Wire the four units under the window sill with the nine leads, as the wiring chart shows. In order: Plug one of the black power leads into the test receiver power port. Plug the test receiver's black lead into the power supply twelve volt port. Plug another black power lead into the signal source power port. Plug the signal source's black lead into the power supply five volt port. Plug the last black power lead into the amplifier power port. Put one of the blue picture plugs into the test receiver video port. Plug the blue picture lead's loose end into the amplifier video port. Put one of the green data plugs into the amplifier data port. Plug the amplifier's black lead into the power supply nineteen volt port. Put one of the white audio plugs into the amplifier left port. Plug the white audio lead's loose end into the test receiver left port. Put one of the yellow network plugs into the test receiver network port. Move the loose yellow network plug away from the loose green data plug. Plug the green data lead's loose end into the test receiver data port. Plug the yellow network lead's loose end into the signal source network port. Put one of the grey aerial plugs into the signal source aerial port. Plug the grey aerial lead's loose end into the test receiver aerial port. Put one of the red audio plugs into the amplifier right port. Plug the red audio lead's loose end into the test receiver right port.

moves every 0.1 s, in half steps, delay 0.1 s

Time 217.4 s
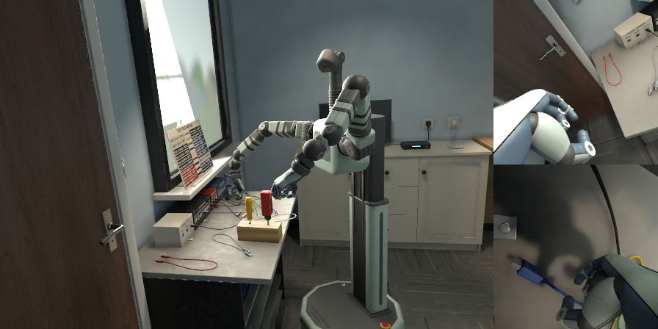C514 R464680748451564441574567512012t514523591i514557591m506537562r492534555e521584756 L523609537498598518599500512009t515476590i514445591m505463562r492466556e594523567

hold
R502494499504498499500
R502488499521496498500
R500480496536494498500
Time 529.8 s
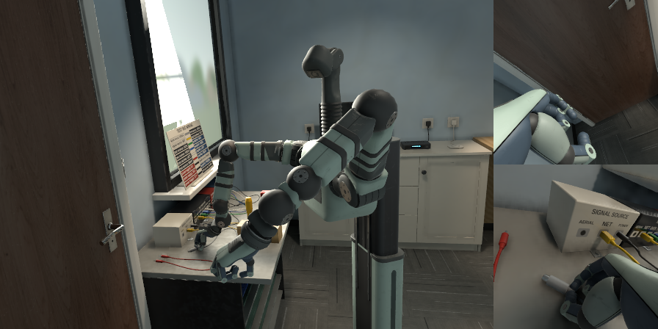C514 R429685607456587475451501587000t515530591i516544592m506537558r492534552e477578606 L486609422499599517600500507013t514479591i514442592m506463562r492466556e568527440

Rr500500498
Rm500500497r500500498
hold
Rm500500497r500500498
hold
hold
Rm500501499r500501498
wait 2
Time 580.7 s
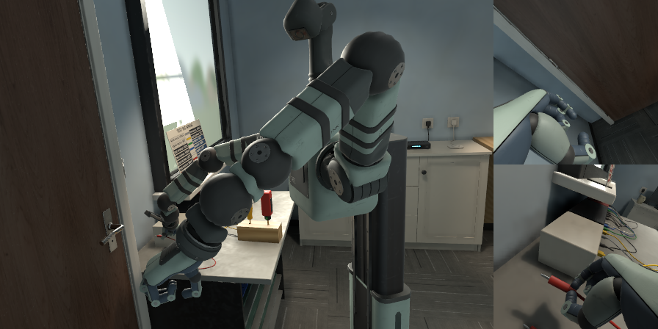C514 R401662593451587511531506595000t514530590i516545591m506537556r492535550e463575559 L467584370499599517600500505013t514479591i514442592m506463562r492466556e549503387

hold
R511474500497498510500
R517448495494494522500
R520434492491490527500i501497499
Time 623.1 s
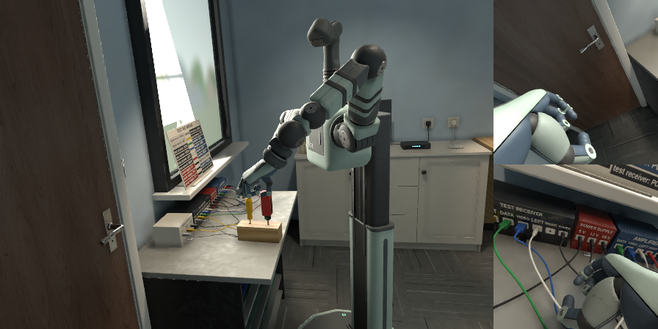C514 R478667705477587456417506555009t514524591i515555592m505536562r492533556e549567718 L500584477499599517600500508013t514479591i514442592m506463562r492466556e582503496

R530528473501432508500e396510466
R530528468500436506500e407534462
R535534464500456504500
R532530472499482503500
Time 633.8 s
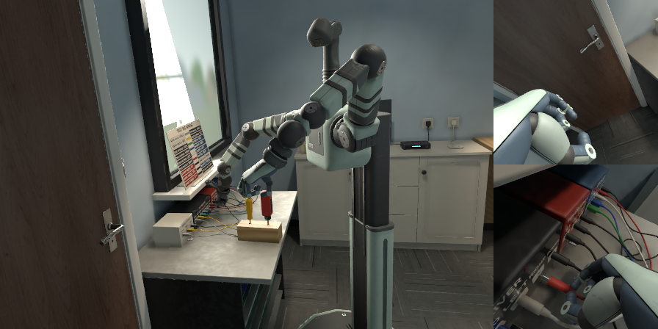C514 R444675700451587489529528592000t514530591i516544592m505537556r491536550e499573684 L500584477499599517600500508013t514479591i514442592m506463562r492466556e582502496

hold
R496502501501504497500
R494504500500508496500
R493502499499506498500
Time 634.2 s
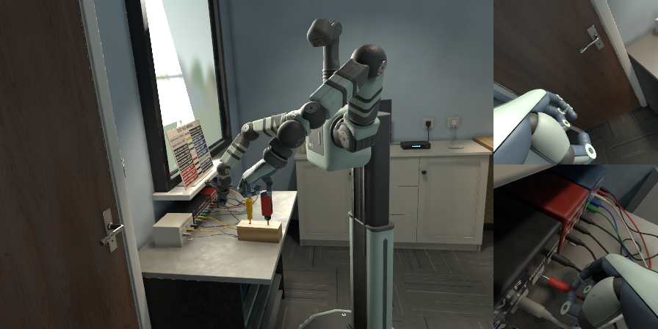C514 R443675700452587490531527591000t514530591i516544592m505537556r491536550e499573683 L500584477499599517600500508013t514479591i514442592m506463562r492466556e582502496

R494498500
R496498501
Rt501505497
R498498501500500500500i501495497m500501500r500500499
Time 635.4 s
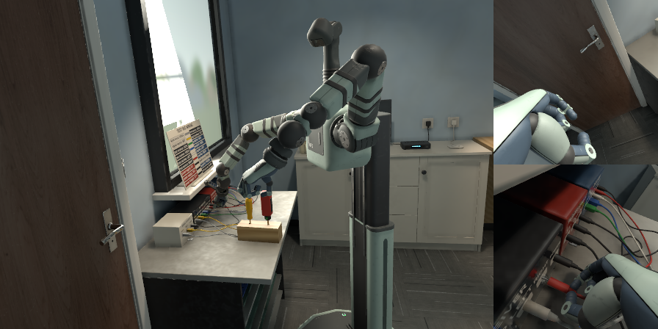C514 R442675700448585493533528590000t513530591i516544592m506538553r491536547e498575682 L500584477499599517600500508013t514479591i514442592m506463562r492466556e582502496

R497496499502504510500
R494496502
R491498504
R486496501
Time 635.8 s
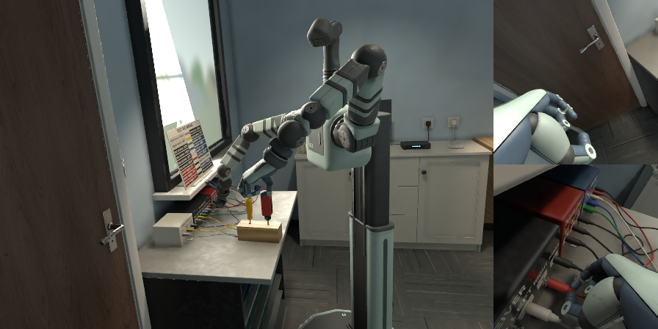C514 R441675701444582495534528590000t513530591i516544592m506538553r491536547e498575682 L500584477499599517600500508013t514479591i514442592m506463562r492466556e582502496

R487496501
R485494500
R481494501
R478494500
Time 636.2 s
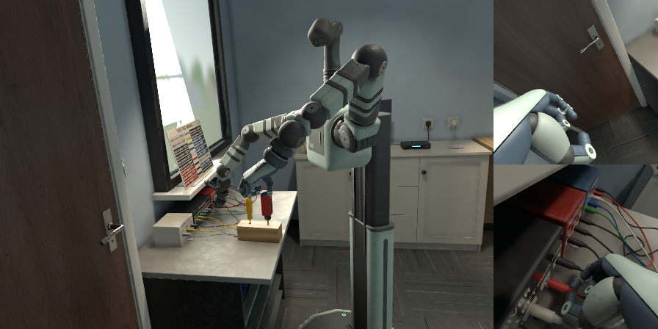C514 R440675701444583495534528590000t513530591i516544592m506538553r491536547e498576681 L501584477499599517600500508013t514479591i514442592m506463562r492466556e582502496

R477494501
R478494500
R477492501
hold
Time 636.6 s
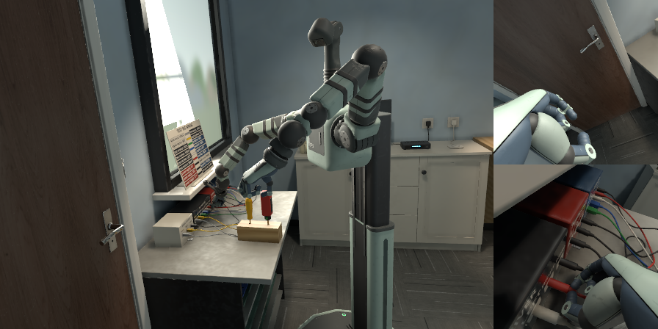C514 R439675701445583495534528590000t513531591i516545591m506538553r491536547e498576680 L501584477499599517600500508013t514479591i514442592m506463562r492466556e582502496

R477492501
hold
hold
R487494499
R495496498i502489494
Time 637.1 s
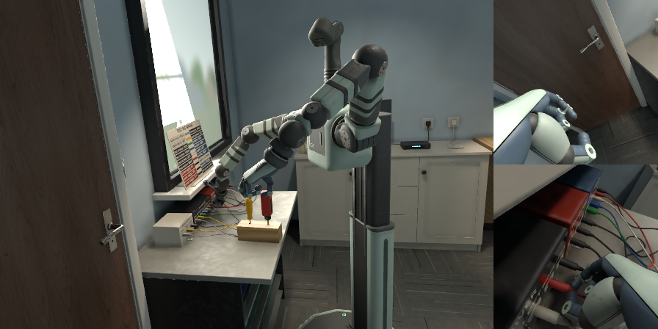C514 R439675701445583496534528590000t513531591i516545591m506538553r491536547e498576679 L501584477499599517600500508013t514479591i514442592m506463562r492466556e582503496

Rt502506496i501494496m500500502r500499502
R496496500t502499499i500503499m500499506r500498505
Rt501494500i499509500m500500506r500499506
R496496500t501492500i499509500m500500503r500499505
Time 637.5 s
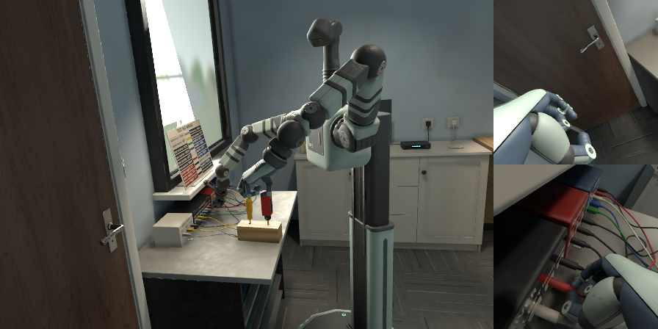C514 R439675701444583495534528590000t513531590i516546591m506537555r491535549e498576680 L500584477499599517600500508013t514479591i514442592m506463562r492466556e582502496

Rt501493501i499509501m500500502r500499504
Rm500500502
Rt500499501i499505501m500499504
hold
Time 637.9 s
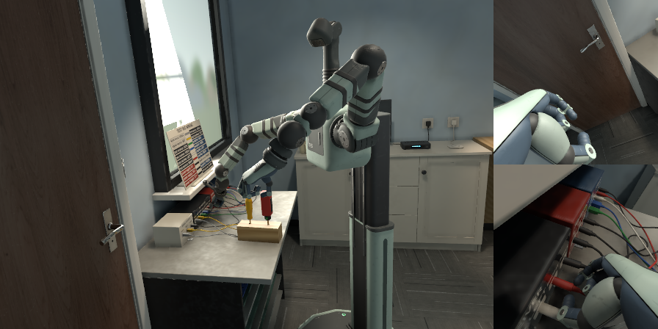C514 R438675700443582495534528590010t514524590i515555591m506537560r491534555e497576680 L500584477499599517600500508013t514479591i514442592m506463562r492466556e582502496

Rt500501500
R505498502i500502500
R514490503i500501500
R524482501
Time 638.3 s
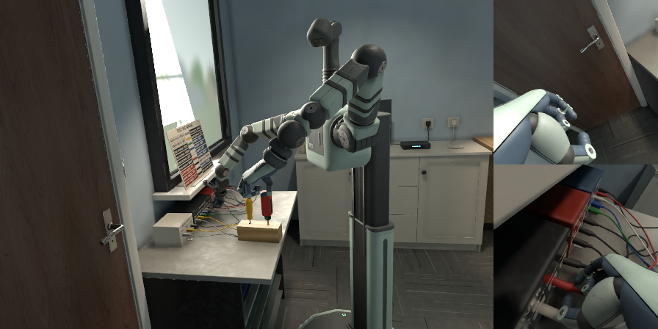C514 R438675700443582495533528590010t514524591i514557592m506536563r491534555e498576680 L500584477499599517600500508013t514479591i514442592m506463562r492466556e582502496

R530476499
R533474496i500498501
R541470490i500498500
R553464487i500498500
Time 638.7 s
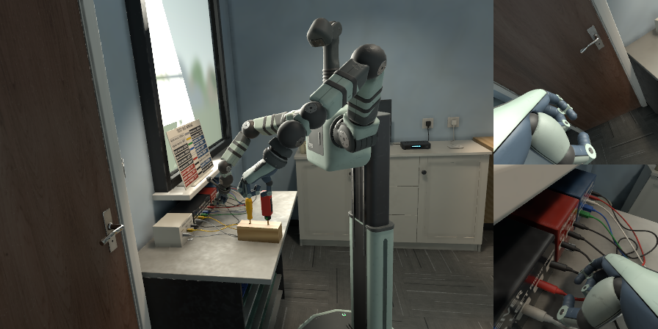C514 R445669700443582495534528590009t514524591i514556592m506536563r491534555e501568688 L500584477499599517600500508013t514479591i514442592m506463562r492466556e582502496

R562460484
R562460484
R553466487
R538476491
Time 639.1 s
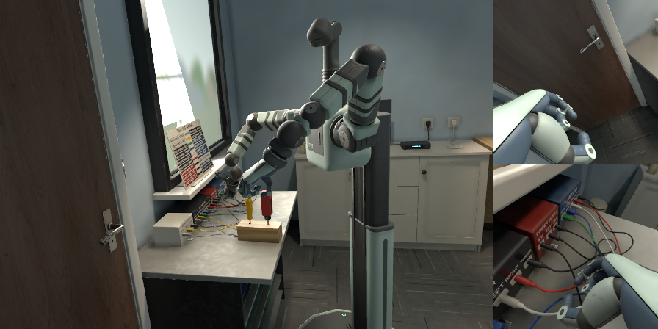C514 R458661696443582495533528590009t514524591i514555592m506536563r491534555e508562697 L500584477499599517600500508013t514479591i514442592m506463562r492466556e582502496

R519488494
hold
hold
hold
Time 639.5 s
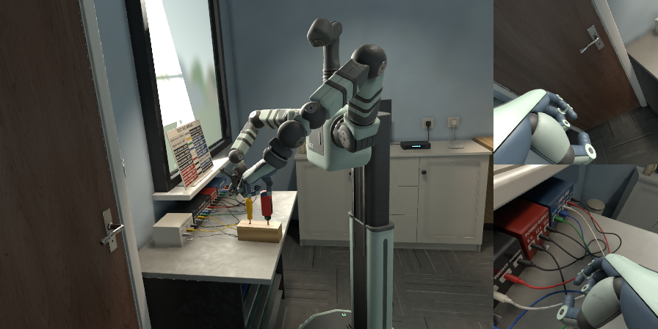C514 R462659695443582495533528590009t514524591i514555592m506536563r491534555e509561698 L500584477499599517600500508013t514479591i514442592m506463562r492466556e582502496

R513478510497500503500t500498500i500501500
R525454518492500507500t500497500i500502500
R534436525487500512500t499494500i499505500
R539428532486498514500t499492500i499508500
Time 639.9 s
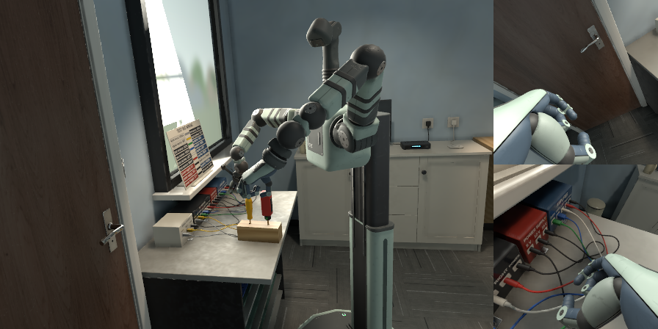C514 R465652698440580492532533589011t514522591i514556592m506536563r491534555e521559708 L500584477499599517600500508013t514479591i514442592m506463562r492466556e582502496

R543432537483498517500t498489501i499510500
R543436543481498518500t499489501i499511501e668558549
R543440549481496518500t499489505i499511505
R547440559481496518500t500489509i500511509
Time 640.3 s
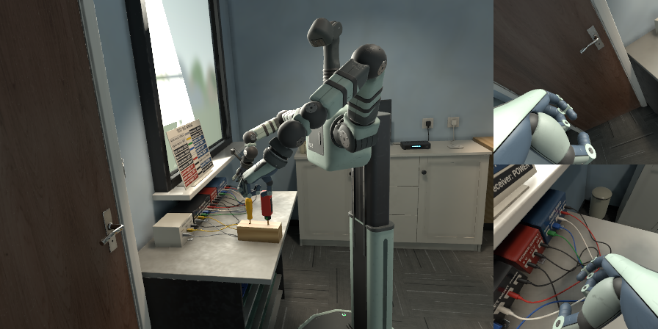C514 R472639704432571482527547584027t513512592i513567592m506536563r491534555e548567718 L501584477499599517600500508013t514479591i514442592m506463562r492466556e582502496

R546442555480496521500t500489511i500511511
R548446554482496520500t503488509i500510508
R539454545485496517500t501491504i500509503
R529466536488498513500t499493501i500507500
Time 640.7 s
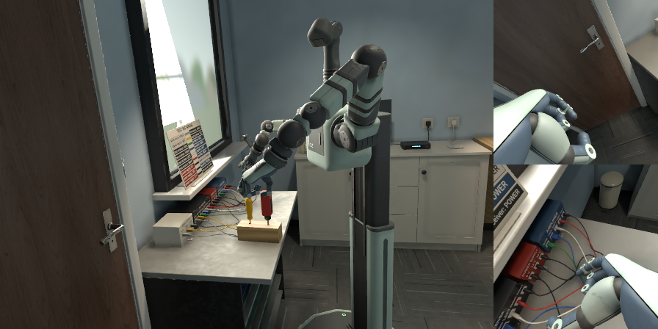C514 R483625718423556470515563577052t514496604i512584605m506536563r491534555e582578714 L500584477499599517600500508013t514479591i514442592m506463562r492466556e582503496

R516482519492498507500t498495499
hold
hold
hold
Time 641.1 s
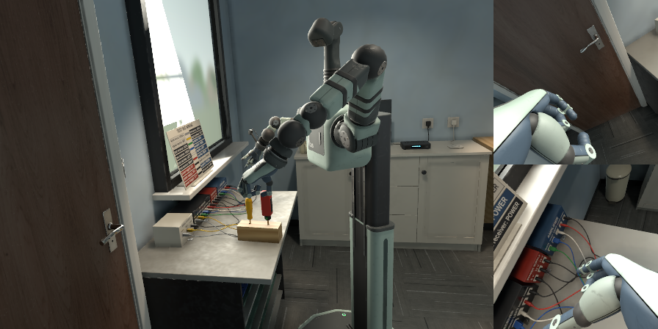C514 R486622721421551466511567574059t512490603i513588604m506536563r491534555e586579713 L500584477499599517600500508013t514479591i514442592m506463562r492466556e582503496

R481514506508500493500t500501500i500498500
R461532509517500484500t500504501i500495501
R444554512522498480500t500507501i500492498
R436572513526498479500t500509498i500492493
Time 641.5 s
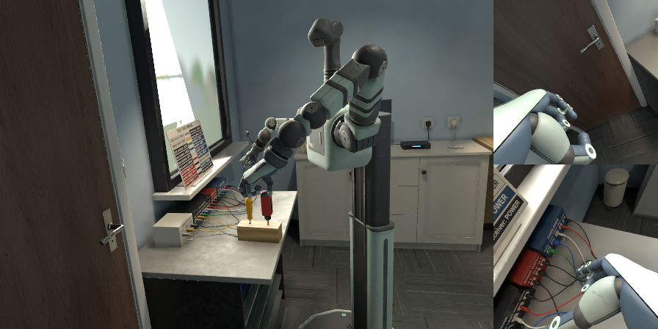C514 R480627723425559470516559579055t512492604i513582606m506536563r491534555e573575717 L501584477499599517600500508013t514479591i514442592m506463562r492466556e582503496

R435580511526498479500t500511492i500492489
R436584508527498481500t500511488i500493487
R443584508526498485500t500510489i500492492
R446580511525498488500t501510493i501491496
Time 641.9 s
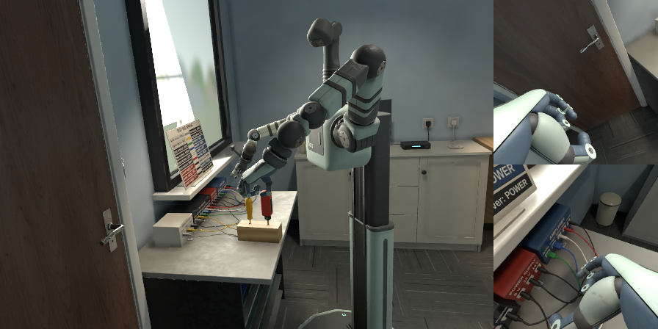C514 R465646725436575482522540589035t513506596i513570594m506536563r491534555e545566718 L500584477499599517600500508013t514479591i514442592m506463562r492466556e582503496

R447580513523498488500t501510497i501490499e335466437
R446578511520498490500t501509499i501489500
R455568507t501509499i501495500
R470548506504500499500t501508500i501495500
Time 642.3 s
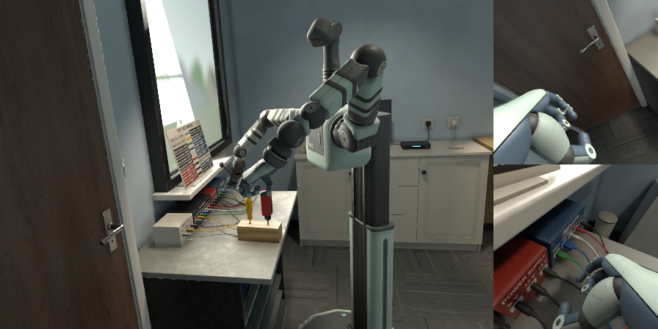C514 R453664729443582494522523595018t514517591i514558592m506536563r491534555e515566703 L500584477499599517600500508013t514479591i514442592m506463562r492466556e582502496

R489524504i501496500
R499506503t500501500i500499500
Rt499498499i500495499m500500499r500500499
Ri500499500m500501500r500500501
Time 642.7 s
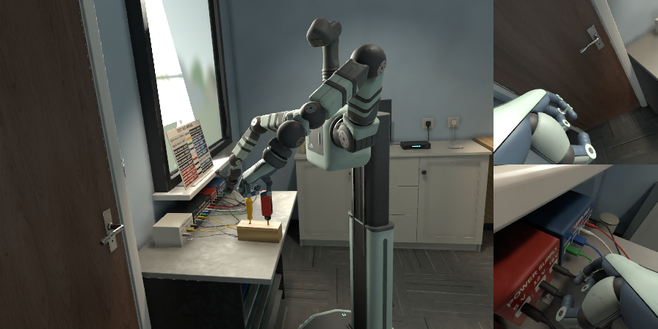C514 R450669730443582495523522595010t514523591i515555592m506536563r491534555e511569700 L500584477499599517600500508013t514479591i514442592m506463562r492466556e582502496

Rt500502500
Rt500503499i500498499r500500501
Rt501501500i500501500
Rt501500500i500499500
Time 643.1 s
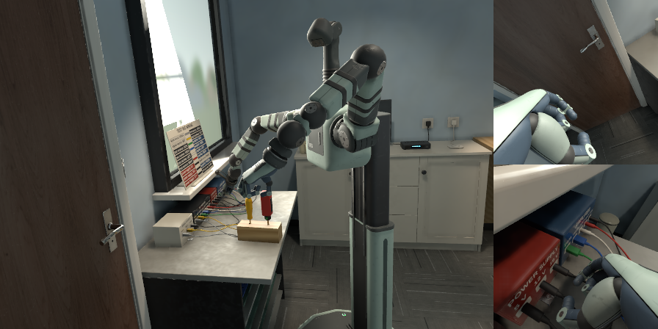C514 R450669730443582495523522595009t514523590i515553591m506537562r491534556e511569699 L500584477499599517600500508013t514479591i514442592m506463562r492466556e582502496

Rt501501501i500501501
hold
Ri500501500
Rt500501500
hold
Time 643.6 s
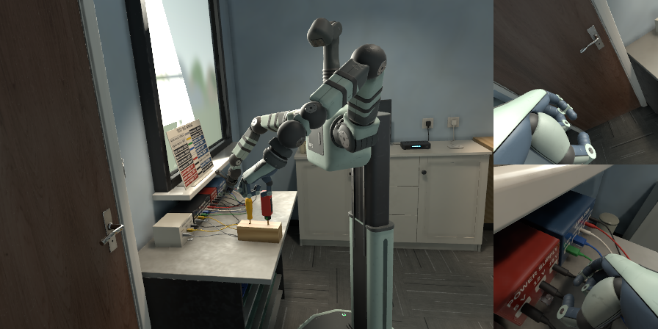C514 R450669730443582495523522595008t515525591i515554592m506537563r491534556e511569699 L500584477499599517600500508013t514479591i514442592m506463562r492466556e582502496

hold
R503498497
R503498497498498501500
hold
hold
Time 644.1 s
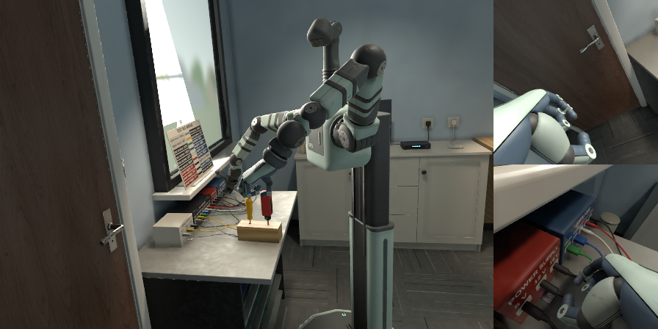C514 R450669729443582494522523595008t515525591i515554592m506537563r491534556e511569700 L500584477499599517600500508013t514479591i514442592m506463562r492466556e582502496

hold
R496508500503500501500
R487518499
R487520499
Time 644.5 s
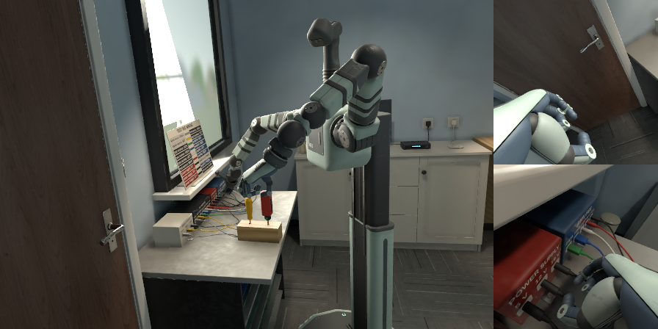C514 R448671730443582494522522595008t515525591i515554592m506537563r491534556e510571697 L500584477499599517600500508013t514479591i514442592m506463562r492466556e582502496

R492516501
R494514502
R496514501
R498508501
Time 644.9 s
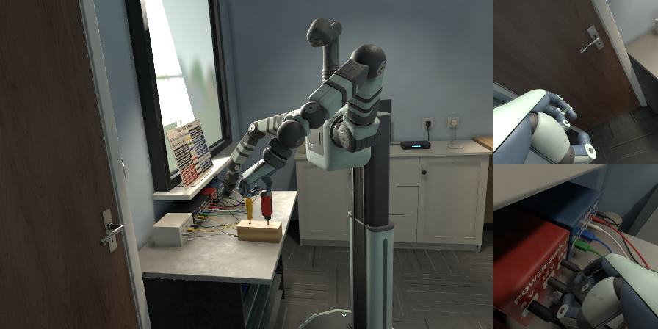C514 R446674730442582494522522595008t515525591i515554592m506537563r491534556e508574695 L500584477499599517600500508013t514479591i514442592m506463562r492466556e582502496

R500502500
hold
Rt500501500i500499501
Rt499504500i500496501
Ri500495500
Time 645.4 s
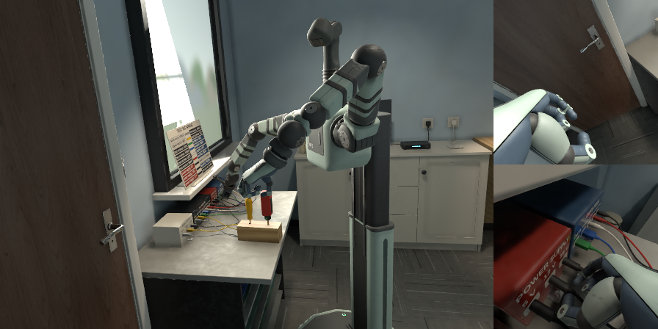C514 R446675730442582495522522595007t515525591i515553592m506537563r491534556e507576694 L500584477499599517600500508013t514479591i514442592m506463562r492466556e582502496

Ri501494500
Rt500503500i501494500
Ri501495500
Rt501503499i500499499
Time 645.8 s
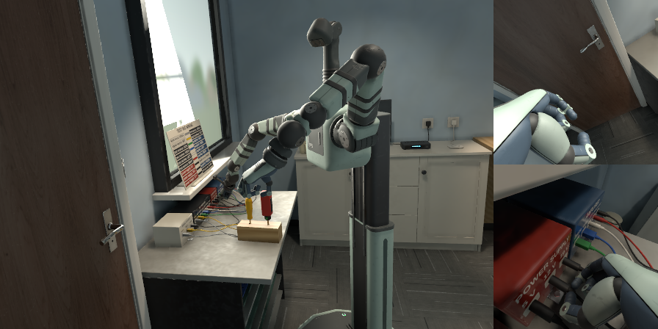C514 R446675730443582494522522595000t514529591i516547593m506537563r491534556e507576694 L500584477499599517600500508013t514479591i514442592m506463562r492466556e582502496

Rt500501499i500497498r500500499
Rt501504497i501494496m500499498r500500498
Rm500500497r500500497
Rt501502498i501496498
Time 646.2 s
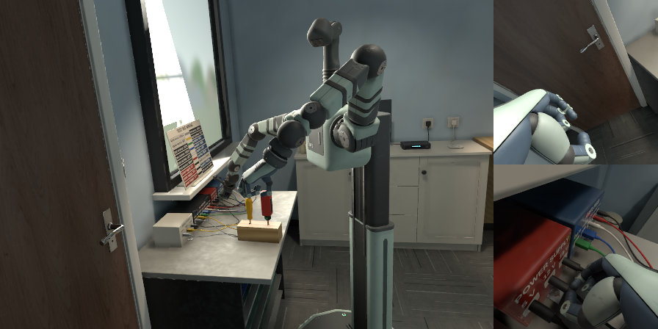C514 R446675730442582494522522595000t514530590i516545592m506537562r491534555e507576694 L500584477499599517600500508013t514479591i514442592m506463562r492466556e582502496

Rt500502499m500500497r500500498
Rm500500497r500500498
hold
Ri500497499r500501498
hold
